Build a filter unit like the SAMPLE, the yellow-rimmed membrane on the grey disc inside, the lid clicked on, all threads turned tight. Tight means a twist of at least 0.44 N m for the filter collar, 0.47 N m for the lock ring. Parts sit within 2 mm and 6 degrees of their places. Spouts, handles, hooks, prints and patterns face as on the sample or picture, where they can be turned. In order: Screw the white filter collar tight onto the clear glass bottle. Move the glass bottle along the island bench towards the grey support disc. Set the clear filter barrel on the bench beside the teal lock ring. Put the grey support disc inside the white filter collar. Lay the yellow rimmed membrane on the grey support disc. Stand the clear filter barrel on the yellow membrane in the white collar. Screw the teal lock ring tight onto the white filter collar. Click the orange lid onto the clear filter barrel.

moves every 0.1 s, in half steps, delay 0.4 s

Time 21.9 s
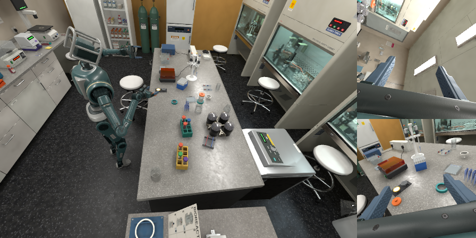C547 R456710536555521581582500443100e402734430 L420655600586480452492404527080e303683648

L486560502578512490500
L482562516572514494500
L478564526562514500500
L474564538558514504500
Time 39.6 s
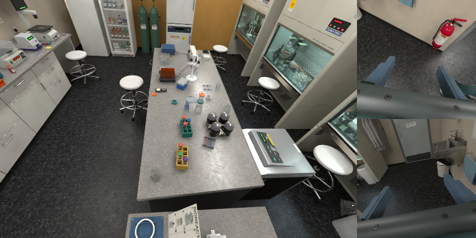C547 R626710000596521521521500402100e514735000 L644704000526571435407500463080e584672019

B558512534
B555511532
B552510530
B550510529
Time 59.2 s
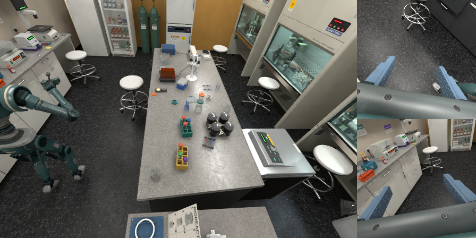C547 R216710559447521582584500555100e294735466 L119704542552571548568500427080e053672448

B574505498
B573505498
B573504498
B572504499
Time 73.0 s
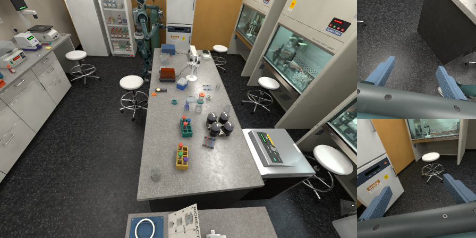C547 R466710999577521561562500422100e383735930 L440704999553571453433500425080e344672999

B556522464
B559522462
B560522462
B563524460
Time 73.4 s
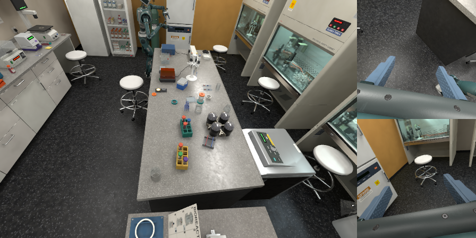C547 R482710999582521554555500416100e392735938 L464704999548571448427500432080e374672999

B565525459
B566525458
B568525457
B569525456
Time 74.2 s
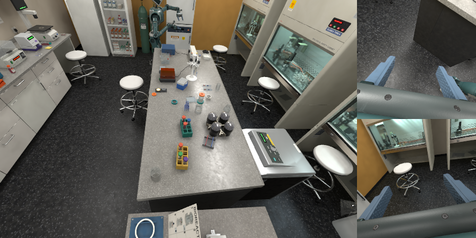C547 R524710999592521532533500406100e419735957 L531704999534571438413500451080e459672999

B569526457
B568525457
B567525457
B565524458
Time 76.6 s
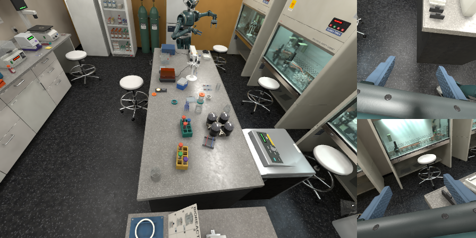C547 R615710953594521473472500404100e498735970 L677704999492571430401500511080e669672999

hold
hold
hold
hold
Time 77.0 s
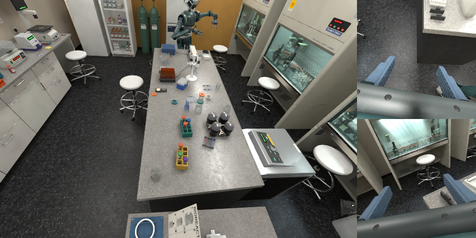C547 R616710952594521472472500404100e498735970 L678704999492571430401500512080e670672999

hold
B502501500
B507505500
B513509501
B519513501
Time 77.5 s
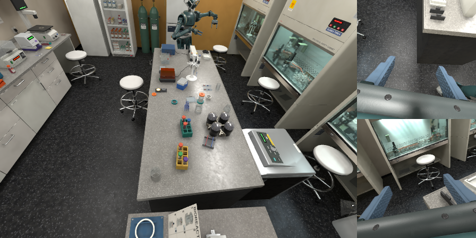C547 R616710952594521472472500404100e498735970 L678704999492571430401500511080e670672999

B525517501
B531521502
B536525502
B540528502
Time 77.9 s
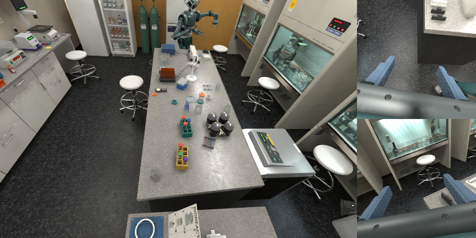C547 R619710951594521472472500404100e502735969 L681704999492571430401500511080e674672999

B544530502
B548532503
B550534503
B552536503
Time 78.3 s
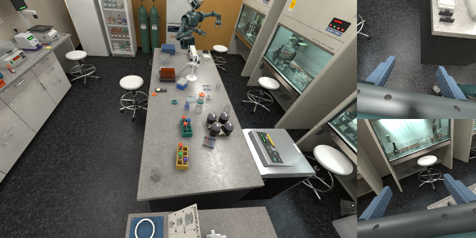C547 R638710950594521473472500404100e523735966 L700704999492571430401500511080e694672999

B554537502
B556538503
B556538503
B555537503
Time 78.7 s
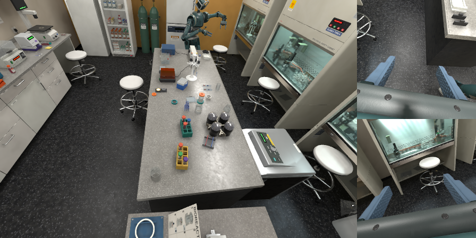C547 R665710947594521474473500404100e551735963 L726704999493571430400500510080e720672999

B553537502
B551536503
B549533503
B546531502
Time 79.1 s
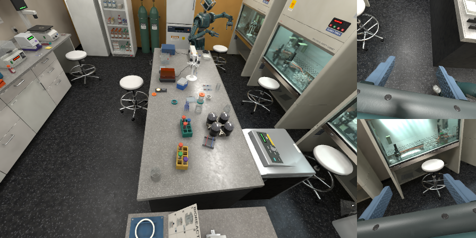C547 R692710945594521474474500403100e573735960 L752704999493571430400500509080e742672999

B541528502
B537525502
B533522502
B527519501
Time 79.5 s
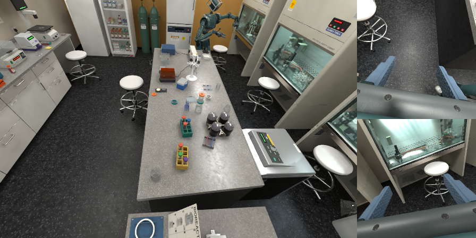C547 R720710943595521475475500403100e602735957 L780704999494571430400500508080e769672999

B522515501
B516511501
B510507501
hold
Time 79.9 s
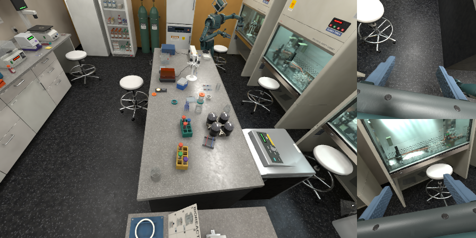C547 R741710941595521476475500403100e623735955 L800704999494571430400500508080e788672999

B504500498
B510498494
B518498489
B526498485
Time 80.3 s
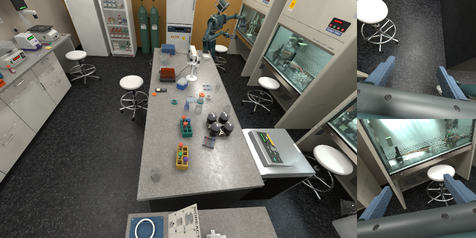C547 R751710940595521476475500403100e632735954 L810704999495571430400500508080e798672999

B534497481
B540496477
B546495473
B551494470
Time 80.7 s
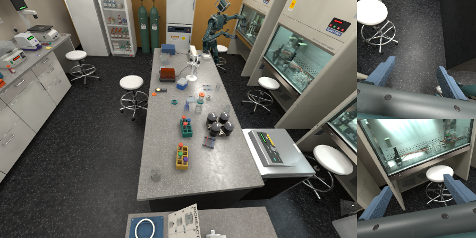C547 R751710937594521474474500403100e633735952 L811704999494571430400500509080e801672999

B556493467
B559492465
B564492463
B567492461
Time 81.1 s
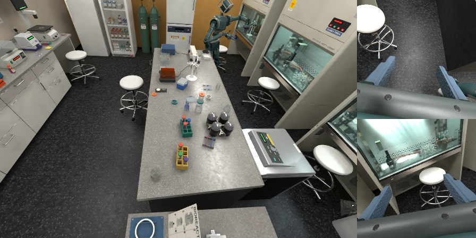C547 R755710920592521468467500406100e638735944 L820704993489571430401500516080e818672999

B569491459
B570491459
B571491459
B570491459
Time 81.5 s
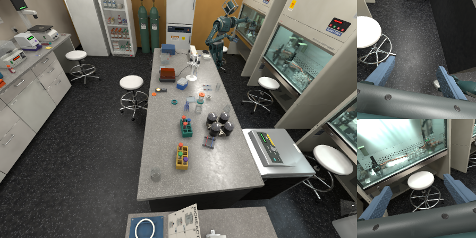C547 R758710894589521458457500410100e644735930 L831704960481571432404500526080e840672999

B569491459
B567491461
B564492462
B560493464
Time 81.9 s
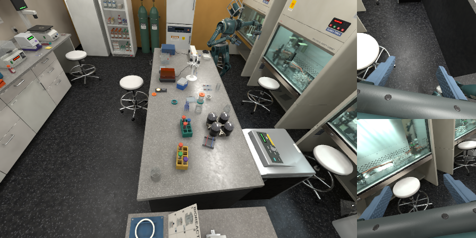C547 R758710860582521446445500416100e651735909 L839704914472571435408500540080e867672999

B556493467
B552494470
B547495473
B540496477
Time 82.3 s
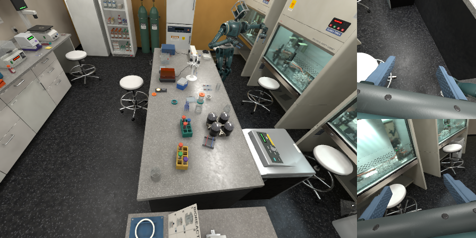C547 R755710834576521438437500423100e653735896 L841704879465571439413500549080e878672986

B533496480
B526497484
B519498488
B512499493
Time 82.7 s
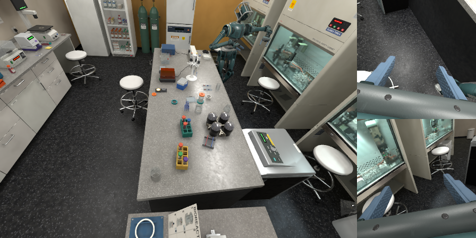C547 R750710811570521431430500429100e655735883 L840704848460571442418500557080e887672951

B506499497
B504499500
B508498499
B516497498
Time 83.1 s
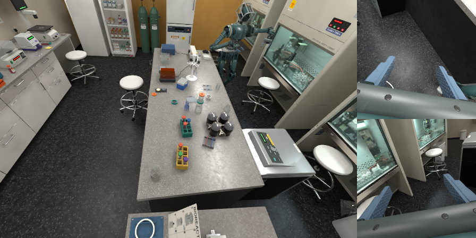C547 R746710799566521428426500433100e655735876 L838704832457571444421500561080e890672932

B523495497
B529494496
B535493495
B541491494
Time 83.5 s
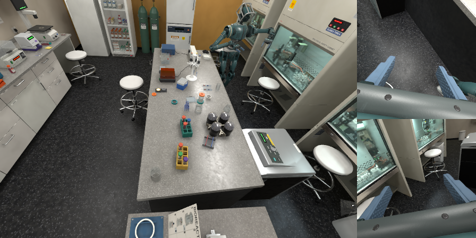C547 R745710797566521427426500433100e655735874 L838704830456571444421500562080e890672929

B545490493
B550489492
B554488492
B558487492
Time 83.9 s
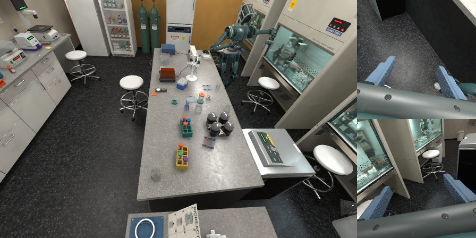C547 R745710785565521427425500434100e655735863 L838704816456571445422500563080e892672915

B562486491
B565486491
B567485490
B569485490
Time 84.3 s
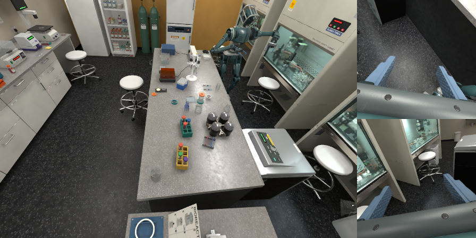C547 R744710763563521425423500436100e655735843 L837704792455571446424500564080e893672890

B570485490
B570485490
B570484489
B570484490
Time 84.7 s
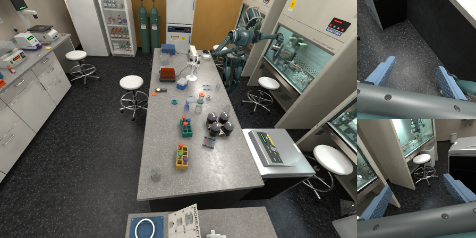C547 R741710734561521423422500438100e655735817 L835704761453571447425500567080e894672857

B568485490
B567485490
B564486491
B560487492
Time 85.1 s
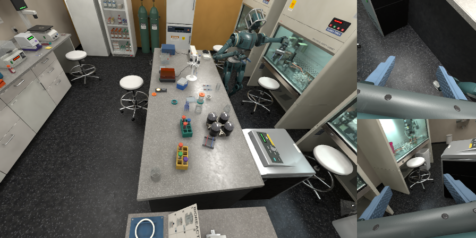C547 R738710703558521422420500440100e654735788 L832704727451571449428500569080e894672821

B557488492
B553488492
B548489493
B543490493
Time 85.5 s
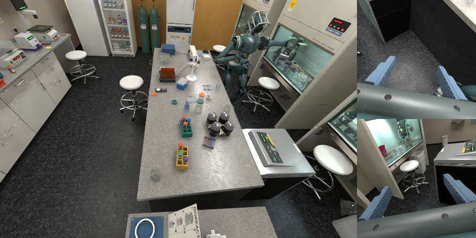C547 R733710674556521420418500443100e652735761 L829704694450571450430500571080e893672786

B538492494
B533493495
B527494496
B520496497
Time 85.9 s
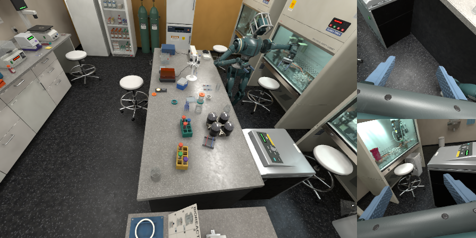C547 R729710650554521419417500445100e650735740 L825704668449571452431500573080e891672759

B513497498
B507499499
B503500498
B506503492
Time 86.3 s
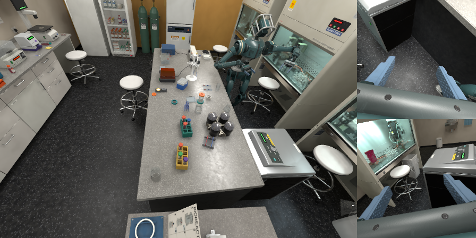C547 R725710634553521418416500446100e648735724 L822704651448571453433500574080e890672740

B512506484
B520510474
B526513466
B533515458
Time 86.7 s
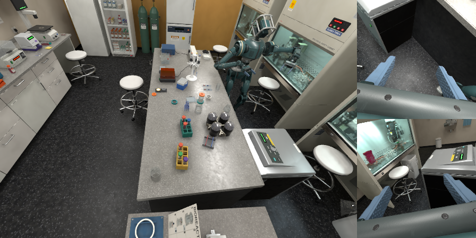C547 R725710632552521417415500447100e648735723 L821704648448571453433500574080e890672737

B538517450
B543519443
B547521438
B552523432
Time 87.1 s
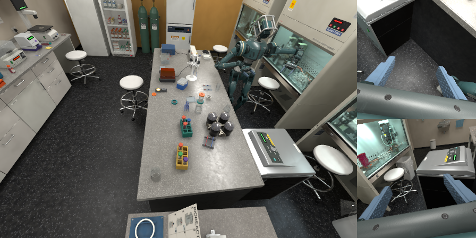C547 R720710627546521414412500453100e651735724 L818704636444571456438500579080e893672720

B556524427
B558525424
B560526421
B562526420
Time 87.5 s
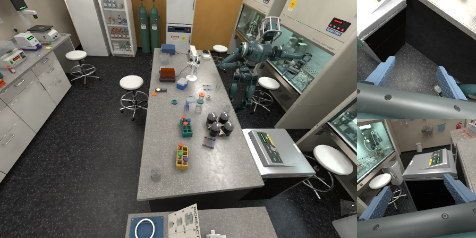C547 R709710618531521407405500468100e656735724 L806704610438571466453500588080e894672680

B562526419
B562526420
B561526420
B560525422
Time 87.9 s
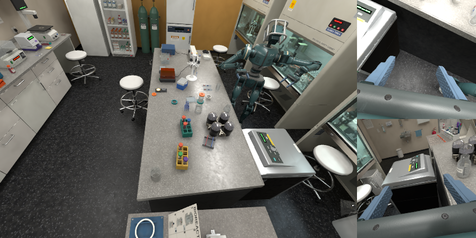C547 R691710608509521403400500491100e664735724 L784704578432571482474500597080e886672626

B557524425
B553523430
B549522435
B545520441
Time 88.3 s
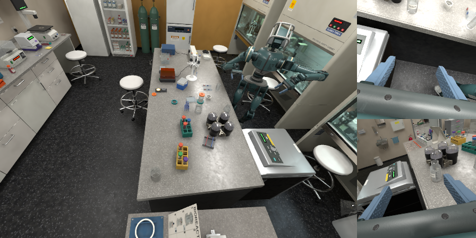C547 R669710602485521403401500516100e672734721 L753704550429571499499500600080e863672572

B541518446
B535516454
B529514462
B523511469
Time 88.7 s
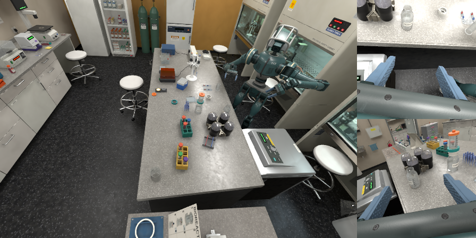C547 R650710601464521409407500537100e678734717 L720704533431571515520500598080e832672531

B516508477
B509505487
hold
hold
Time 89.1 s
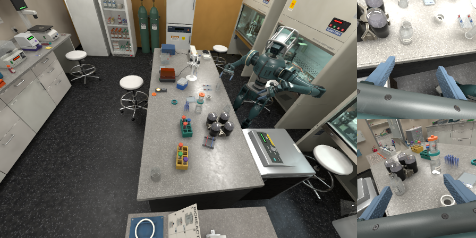C547 R637710603451521415413500550100e682735714 L696704526434571524534500594080e807672507

hold
hold
hold
hold
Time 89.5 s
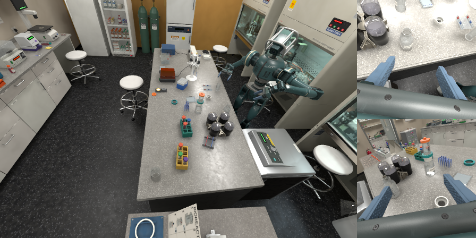C547 R633710605447521418416500554100e683735713 L688704524435571527539500592080e798672500

hold
R492498474500496500500
R482496446500492500500
R476496420500490500500
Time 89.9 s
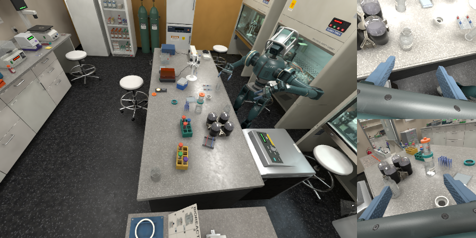C547 R633710605448521417416500554100e683735713 L689704524435571527538500592080e799672501

R476500404500488500500
R480508398500486500500
R486518398500484500500
R496530398500482500500
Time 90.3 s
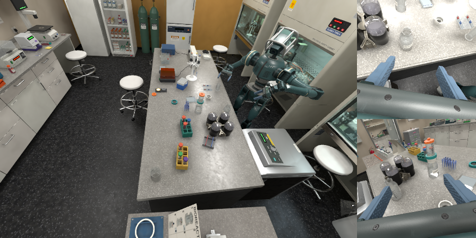C547 R630710597451521416414500551100e679735708 L689704524435571527538500592080e799672500

R504540402500482500500
R514552410500482500500
R524562420500484500500e498502456
R532572430500484500500
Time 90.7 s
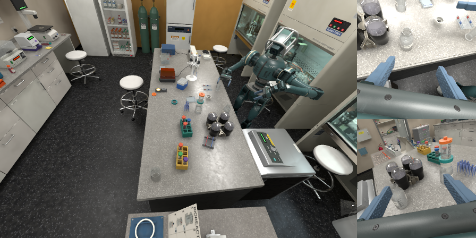C547 R627712575460521411409500541100e670737689 L689704524435571527538500592080e799672500

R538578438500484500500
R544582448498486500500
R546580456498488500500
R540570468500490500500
